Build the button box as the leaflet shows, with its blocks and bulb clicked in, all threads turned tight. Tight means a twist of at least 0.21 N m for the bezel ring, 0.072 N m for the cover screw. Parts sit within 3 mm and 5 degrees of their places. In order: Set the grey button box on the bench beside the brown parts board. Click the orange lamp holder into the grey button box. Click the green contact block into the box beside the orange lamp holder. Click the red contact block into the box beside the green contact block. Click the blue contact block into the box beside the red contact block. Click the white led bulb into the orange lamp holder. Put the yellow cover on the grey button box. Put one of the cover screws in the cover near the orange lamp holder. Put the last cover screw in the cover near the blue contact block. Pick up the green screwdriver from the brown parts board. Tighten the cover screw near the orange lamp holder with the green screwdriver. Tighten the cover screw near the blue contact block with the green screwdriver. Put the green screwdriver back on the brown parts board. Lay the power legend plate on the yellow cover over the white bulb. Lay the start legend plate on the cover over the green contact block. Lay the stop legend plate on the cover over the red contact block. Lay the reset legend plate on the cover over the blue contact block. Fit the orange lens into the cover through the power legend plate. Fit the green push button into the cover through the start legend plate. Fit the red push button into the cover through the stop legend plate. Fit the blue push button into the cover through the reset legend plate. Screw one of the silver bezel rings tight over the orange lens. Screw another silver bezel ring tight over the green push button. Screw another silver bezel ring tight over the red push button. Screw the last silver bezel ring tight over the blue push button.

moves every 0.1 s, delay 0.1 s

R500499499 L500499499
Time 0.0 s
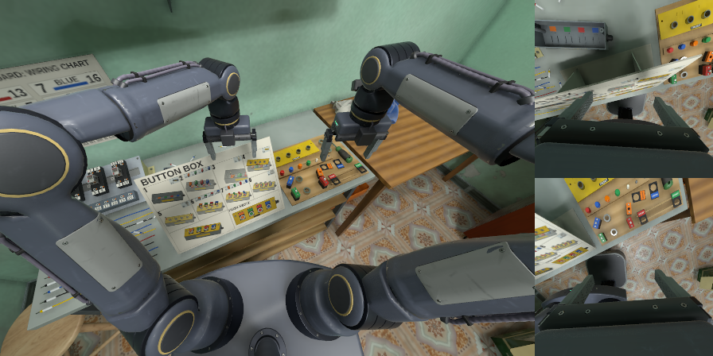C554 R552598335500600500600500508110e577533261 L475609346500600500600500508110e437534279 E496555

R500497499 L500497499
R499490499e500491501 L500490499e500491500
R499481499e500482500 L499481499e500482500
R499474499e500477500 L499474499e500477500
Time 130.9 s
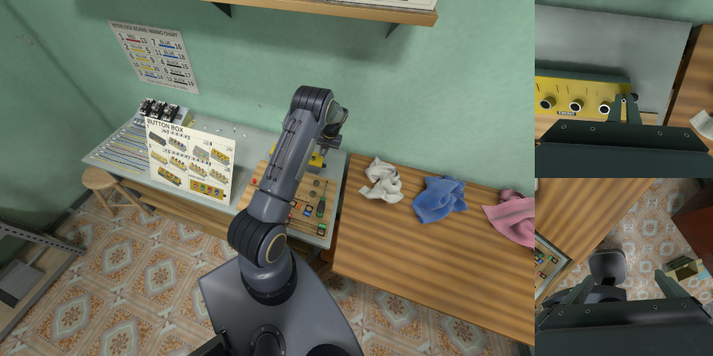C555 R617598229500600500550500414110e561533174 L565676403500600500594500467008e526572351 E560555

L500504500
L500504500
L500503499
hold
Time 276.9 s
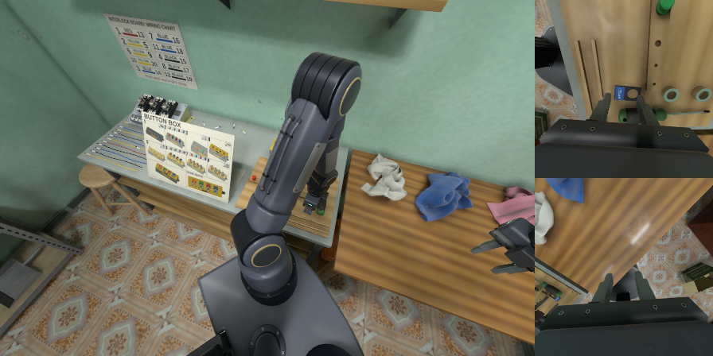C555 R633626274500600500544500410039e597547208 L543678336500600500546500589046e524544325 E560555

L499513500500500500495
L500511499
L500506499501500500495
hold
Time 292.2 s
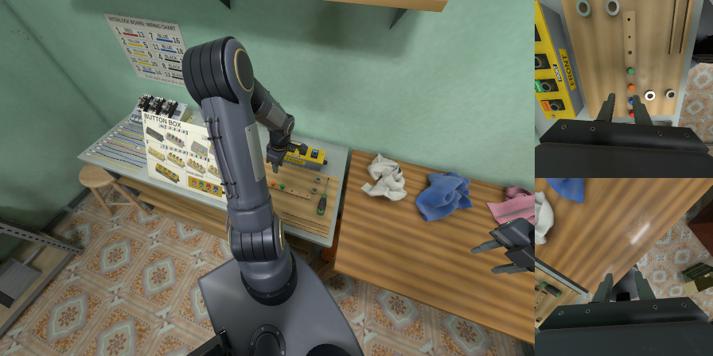C555 R634626274500600500544500410039e597547208 L509659369500600500457500410031e480540327 E560555

L496529496
L499520498
L499511498
hold
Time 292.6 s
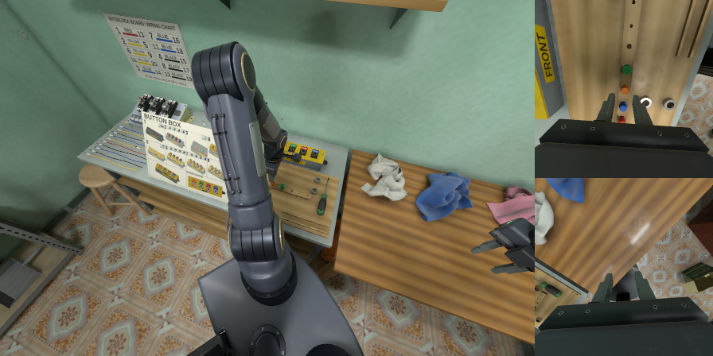C555 R634626274500600500544500410039e597547207 L505669366500600500466500406031e481544333 E560555

L500499499
hold
hold
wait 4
L500508498
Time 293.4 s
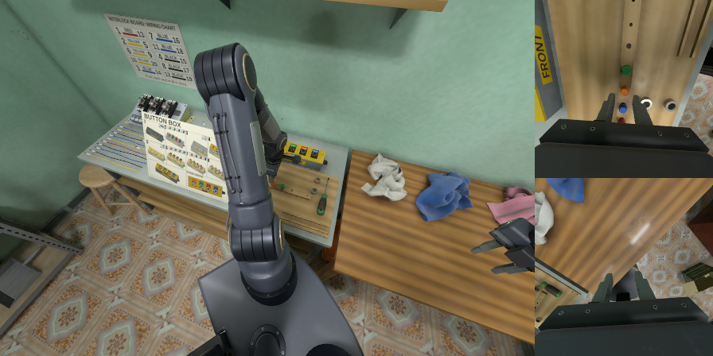C555 R634626274500600500544500410039e597547207 L505671366500600500466500406031e481545334 E560555

L500517497
L500522497
L500519499
L499511499
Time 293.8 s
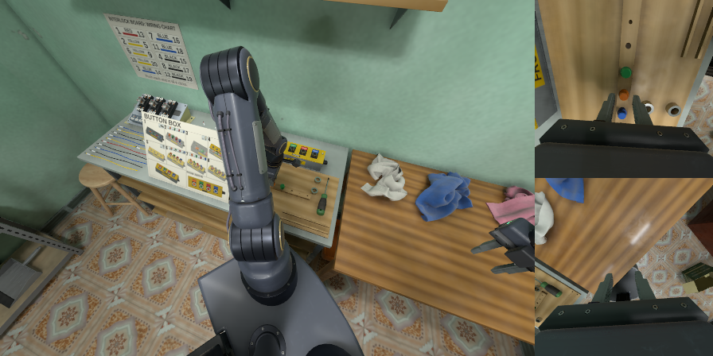C555 R634626274500600500544500410039e597547207 L506676366500600500466500406031e482548339 E560555

hold
hold
L500499499500499500495
hold
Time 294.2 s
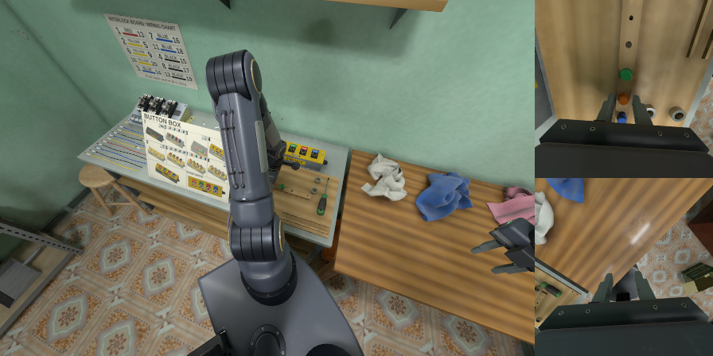C555 R634626274500600500544500410039e597547207 L505680366500600500466500406031e483550341 E560555

hold
hold
L499499499500500500495
hold
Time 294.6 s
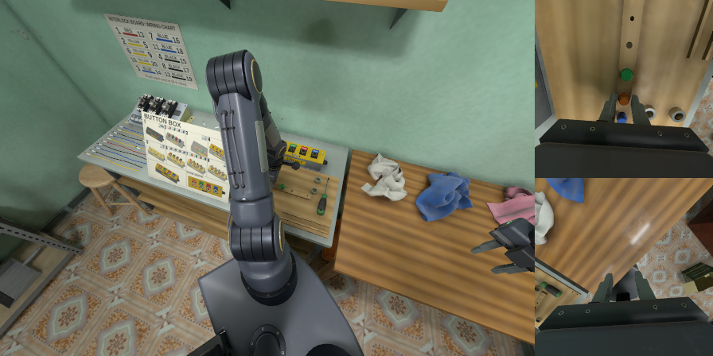C555 R634626274500600500544500410039e597547207 L506680366500600500466500406026e483550341 E560555

L500499499500500500495
L500499499
L500499499501500500495
hold
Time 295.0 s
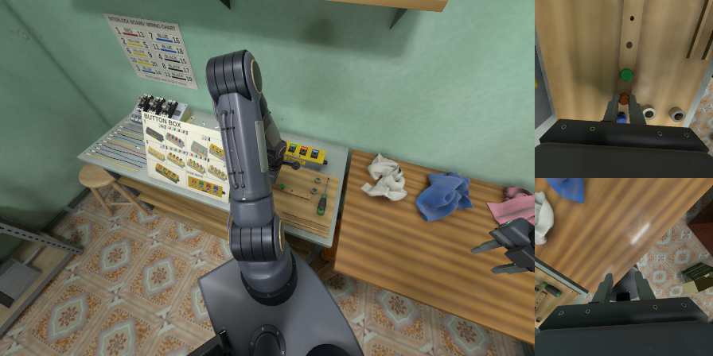C555 R634626274500600500544500410039e597547207 L506680366500600500466500406017e483550341 E560555

L499499499500500500495
hold
L500499499500500500504
hold
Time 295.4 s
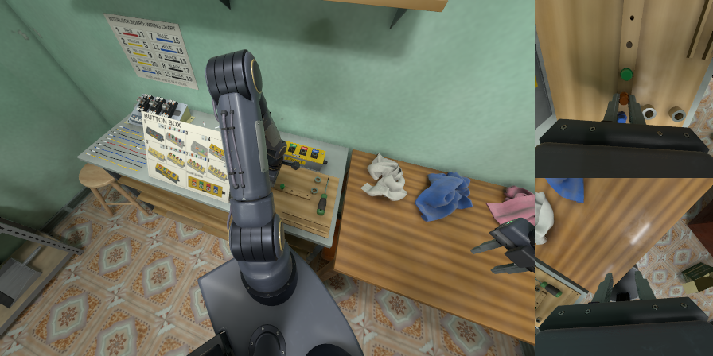C555 R634626274500600500544500410039e597547207 L505680366500600500466500406016e483550341 E560555

hold
L499491499
L499481499
L499468499
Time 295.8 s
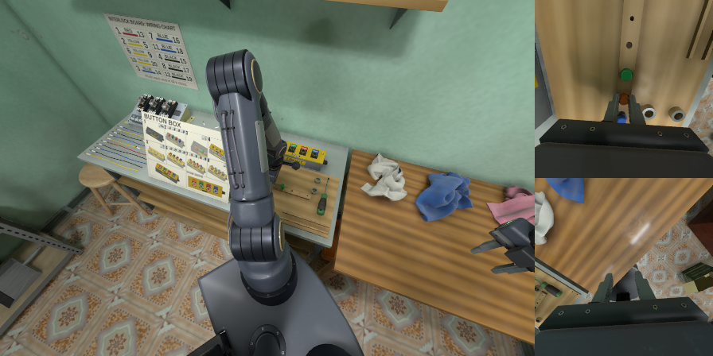C555 R634626274500600500544500410039e597547207 L506679366500600500466500406016e483549340 E560555

L501458501500499500500
L502452509500491500500
L504457519500482500500
L506470529500473500500
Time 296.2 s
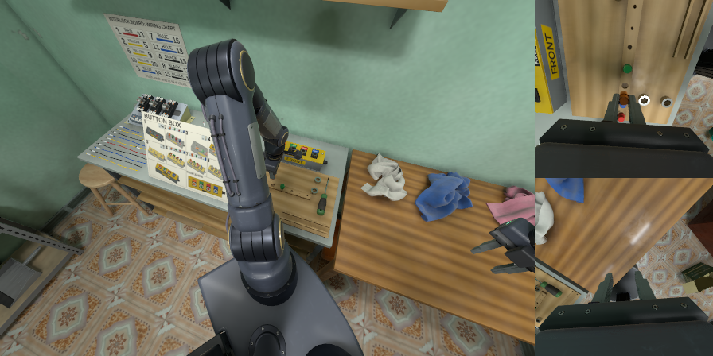C555 R634626274500600500544500410039e597547208 L506663367500600500471500404016e480541328 E560555

L508484535500467500500
L509495540500462500500
L509499544500458500500e508518528
L509500546500456500500
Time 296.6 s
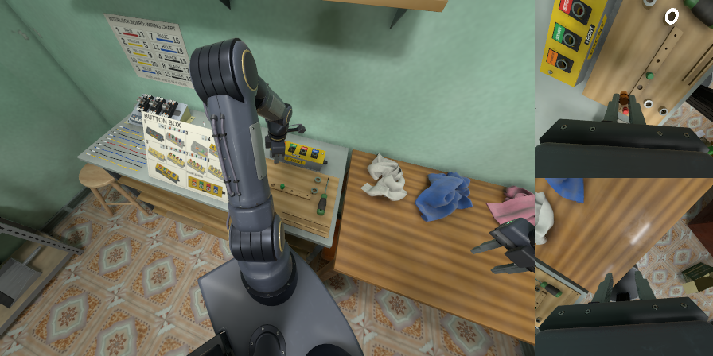C555 R634626274500600500544500410039e597547208 L509655381500600500515500401016e482542331 E560555

L509500546501456500500
L510499544501458500500
L509500540501462500500
L508504537501464500500
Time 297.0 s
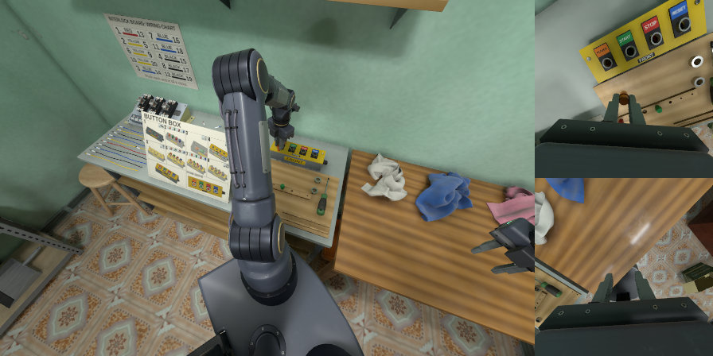C555 R634626274500600500544500410039e597547207 L513655400500600500569500428016e487550342 E560555

L507508533501468500500
L504512521500479500500
L502513509500490500500
L500509501
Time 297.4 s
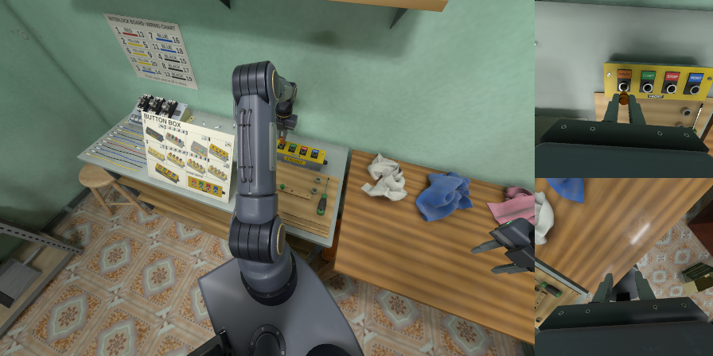C555 R633626274500600500544500410039e597547207 L516658414500600500593500464016e494559350 E560555

hold
hold
hold
hold
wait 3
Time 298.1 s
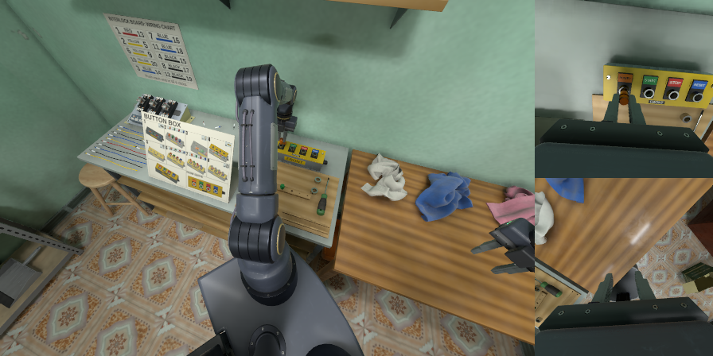C555 R633626274500600500544500410039e597547207 L516661414500600500594500466016e494560351 E560555

L500500499
L500502498
L500504498
L499504499
L499504499
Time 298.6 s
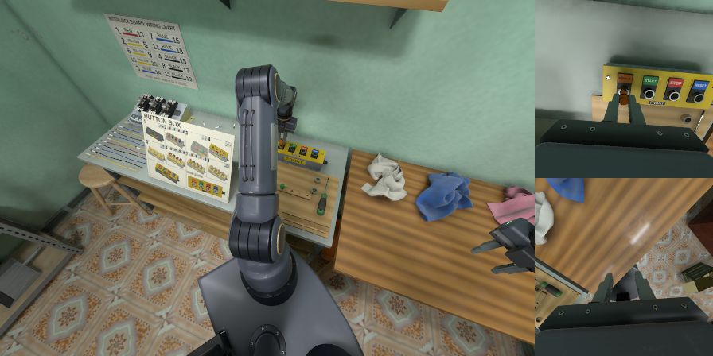C555 R633626274500600500544500410039e597547207 L516662414500600500594500466016e494561352 E560555

L499504499
L500505498
L500505498
L500505499
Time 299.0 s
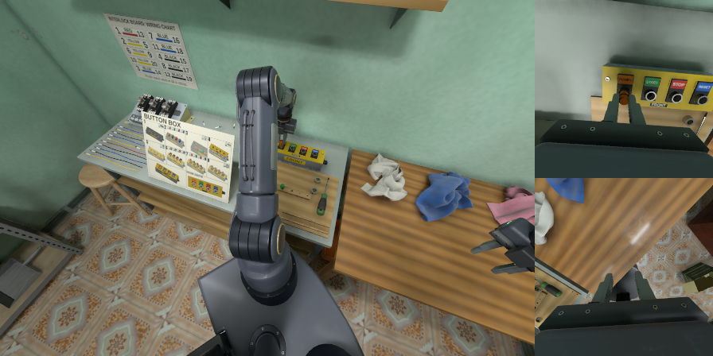C555 R633626274500600500544500410039e597547207 L516664414500600499594500466016e494562352 E560555

L500504499
L499504499
L499504498
L500504499
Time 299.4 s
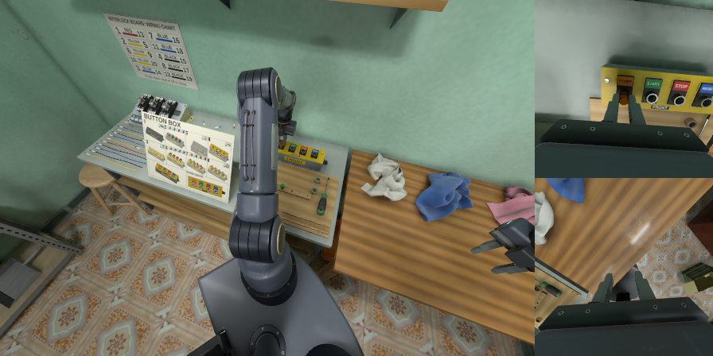C555 R633626274500600500544500410039e597547207 L516667414500600500594500466016e495563353 E560555

L500503499
hold
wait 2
L500499499501500500512
hold
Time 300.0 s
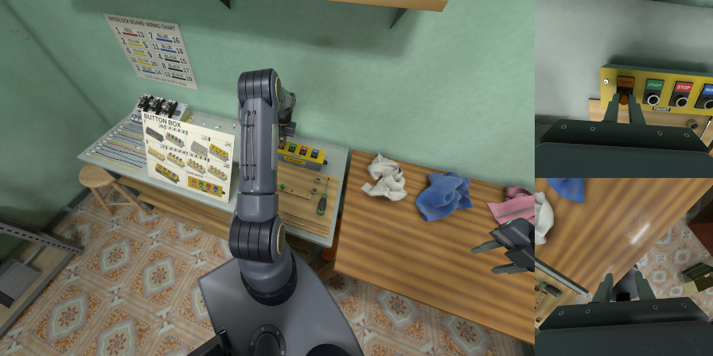C555 R633626274500600500544500410039e597547207 L516668414500600500594500466016e495564354 E560555

hold
hold
hold
hold
L500489498
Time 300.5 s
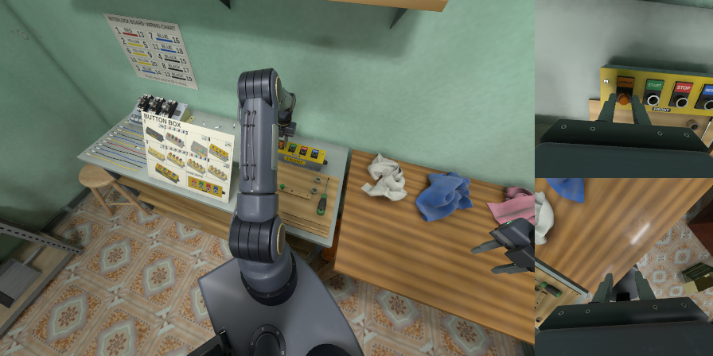C555 R633626274500600500544500410039e597547207 L516668414500600500594500466028e495564354 E560555

L500479496
L500468485
L499466470500500500503
L499475453
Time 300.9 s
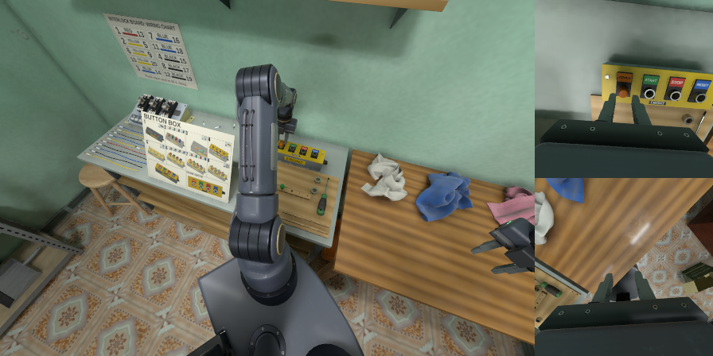C555 R633626274500600500544500410039e597547207 L516661412500600500594500466028e494559350 E560555

L499488440
L499497433
L500499431
L500501434
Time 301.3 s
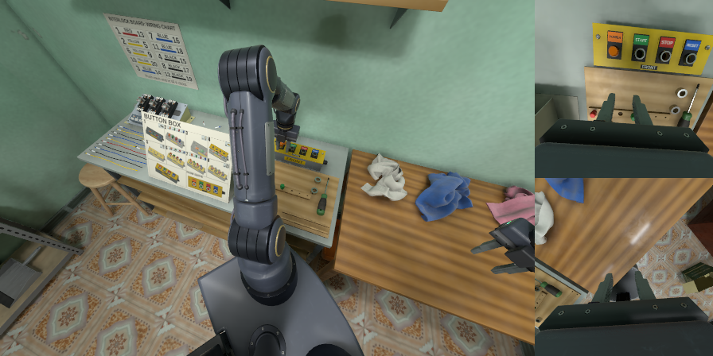C555 R634626274500600500544500410039e597547207 L516655393500600501594500466031e490545335 E560555

L499505439
L499516452
L500525468
L500527484
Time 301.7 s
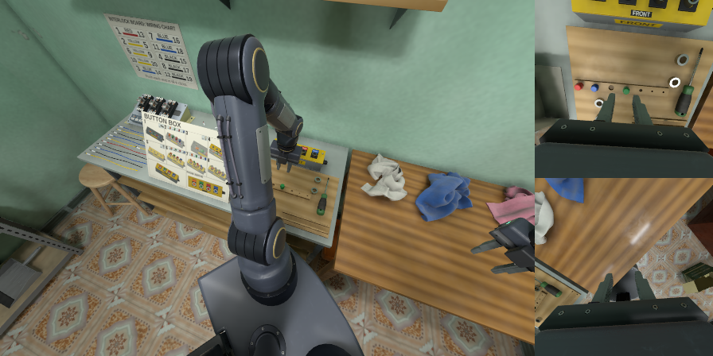C555 R634626274500600500544500410039e597547208 L516658366500600501594500466031e487538325 E560555

L499521494
L499512498
hold
hold
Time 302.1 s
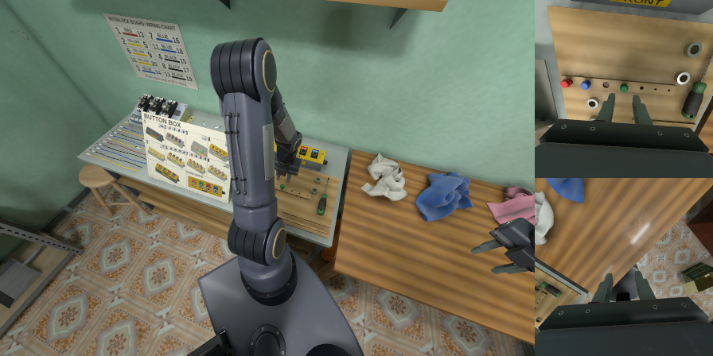C555 R634626274500600500544500410039e597547207 L516667362500600500594500466031e490541330 E560555

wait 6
L499500500
hold
hold
hold
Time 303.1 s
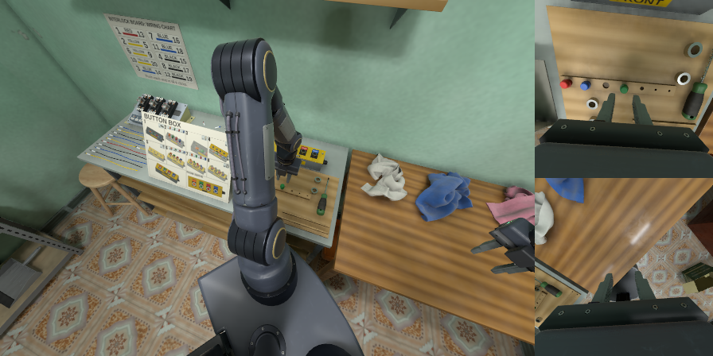C555 R634626274500600500544500410039e597547207 L516667362500600500594500466031e490541330 E560555

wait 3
L500507499e499505508
L500515499e503509514
L499522499e508512518
L500523499e512513518
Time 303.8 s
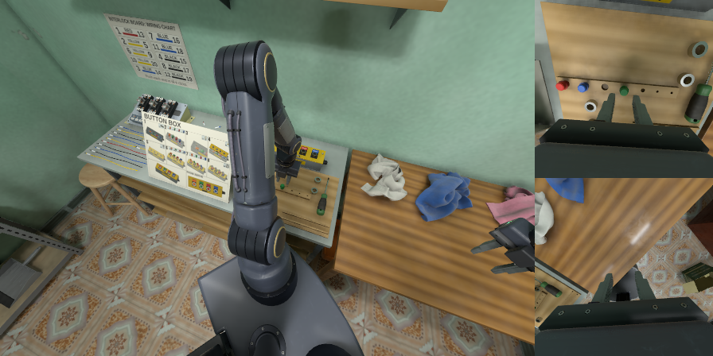C555 R634626274500600500544500410039e597547207 L516671362500600500594500466031e490543333 E560555

L500521499
L500516499
L499509499
hold
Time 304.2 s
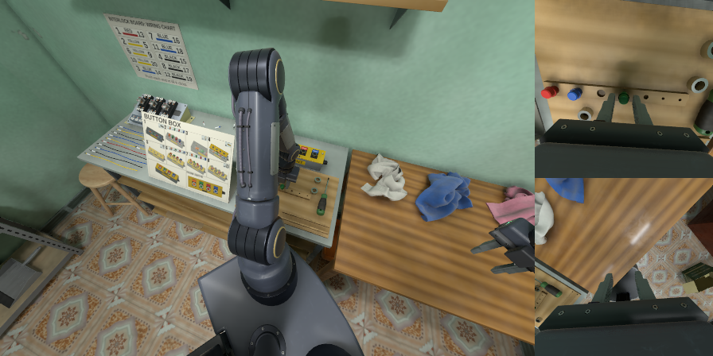C555 R634626274500600500544500410039e597547207 L516679362500600500594500466031e494548340 E560555

hold
L500499499500500500495
hold
hold
L499499499500500499495
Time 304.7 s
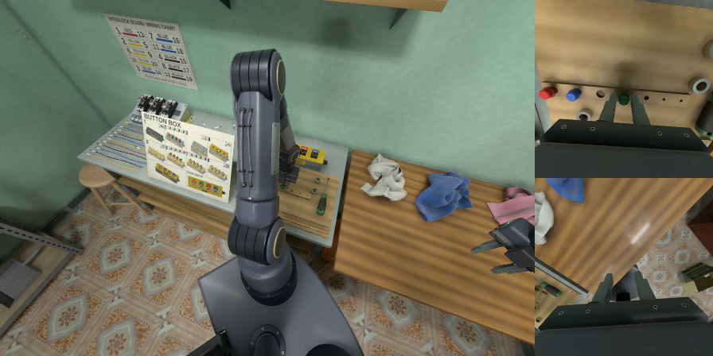C555 R634626274500600500544500410039e597547207 L516680362500600500594500466026e495549340 E560555

hold
L499499499500500500495
hold
L500499499500500500495
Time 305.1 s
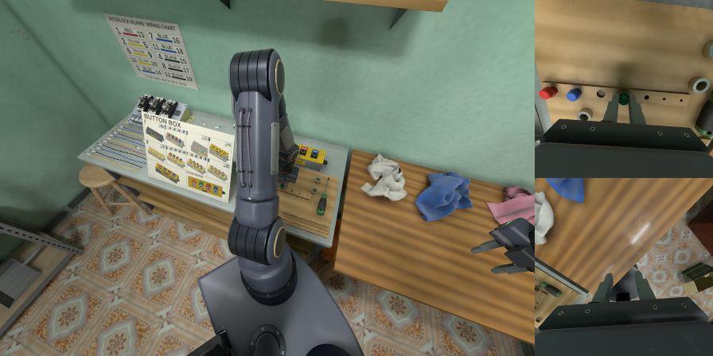C555 R634626274500600500544500410039e597547207 L516680362500600500594500466017e494549340 E560555

hold
L500499499500500500495
hold
L500499500500500500504
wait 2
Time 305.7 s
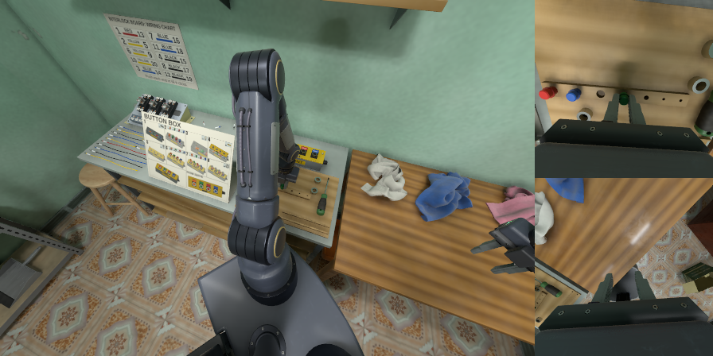C555 R634626274500600500544500410039e597547207 L516680362500600500594500466016e495549340 E560555

hold
L499490499
L499478499
L499462500
L501452503
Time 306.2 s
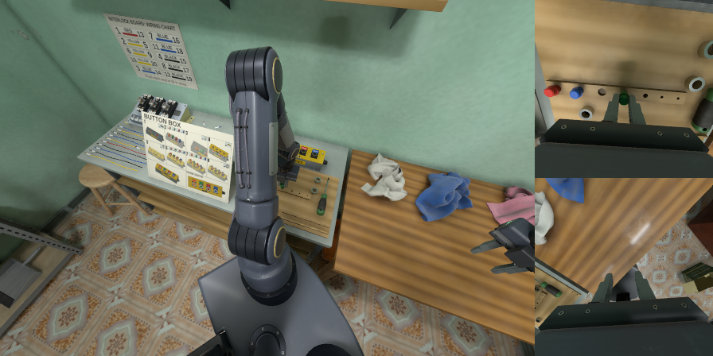C555 R634626274500600500544500410039e597547207 L516676362500600500594500466016e492546337 E560555

L505450518
L510459535
L514475551
L517490561
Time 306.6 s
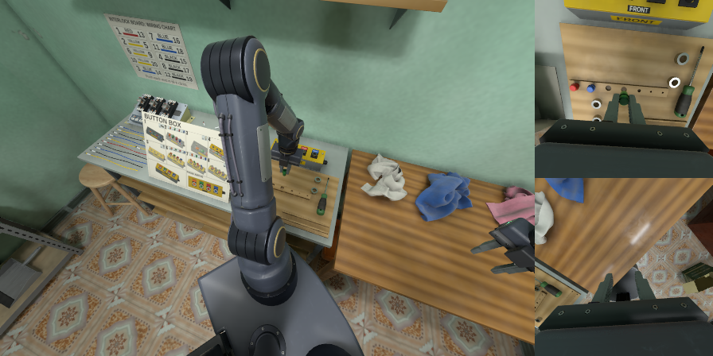C555 R634626274500600500544500410039e597547208 L517659367500600500594500466016e487540328 E560555

L517499565
L517501564
L515503557
L513507549
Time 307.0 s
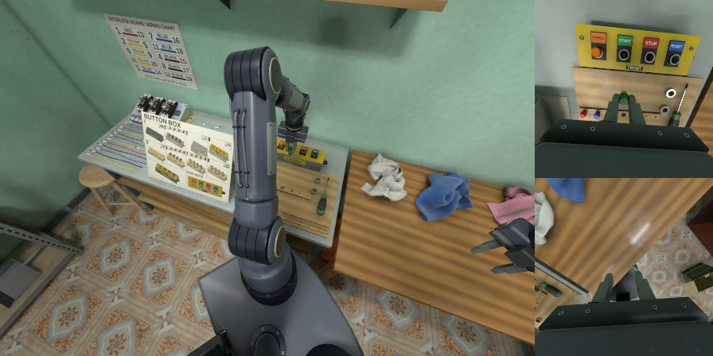C555 R634626274500600500544500410039e597547207 L525655395500600499594499466016e494549341 E560555

L508512531
L504515514
L501510503
hold
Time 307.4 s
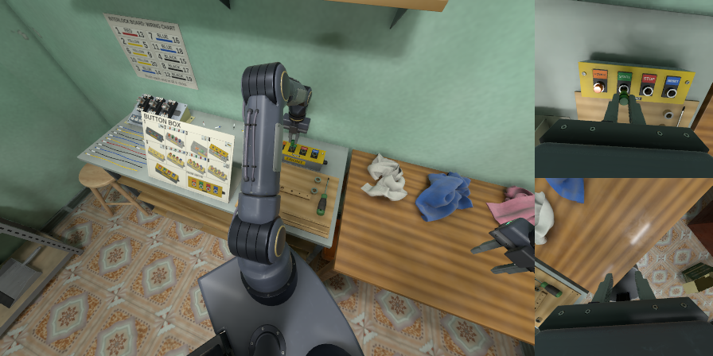C555 R633626274500600500544500410039e597547207 L529660409500600499594500466016e499559350 E560555

L499499499
hold
hold
hold
hold
